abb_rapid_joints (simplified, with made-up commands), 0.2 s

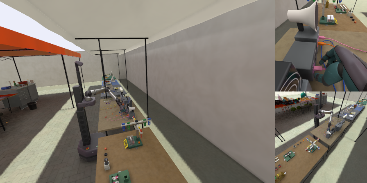R joints -23 89 -63 87 74 15 64, 624 -284 54, 54 -14 -83, -25 -97 0, 15, tips 14 26 124, 15 69 126, 6 43 71, -10 40 63, -22 39 57. Torso joints 752. Base. Camera 327 -2023 882, 28 92 -27, 95 -30 -5
MoveAbsJ [-22.7,88.8,-63.3,86.6,73.9,15.4,64.2], v10, fine, tool0;
g_MoveTo 15.2;
Set_thumb [14.4,25.6,124.4];
Set_index [15.0,68.5,125.7];
Set_middle [6.4,43.2,71.0];
Set_ring [-9.9,40.1,62.8];
Set_little [-21.8,38.9,57.5];
Set_torso [752.0];
Set_base [0.0,0.0,0.0];

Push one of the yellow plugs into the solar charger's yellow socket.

MoveAbsJ [-22.9,86.4,-62.4,88.7,74.4,14.3,61.7], v50, fine, tool0;
g_MoveTo 15.0;
Set_thumb [14.8,26.0,124.2];
Set_index [14.8,67.8,125.7];
Set_middle [6.4,43.2,73.0];
Set_ring [-9.9,40.2,64.8];
Set_little [-21.0,38.6,59.5];
Set_base [0.1,0.0,0.0];
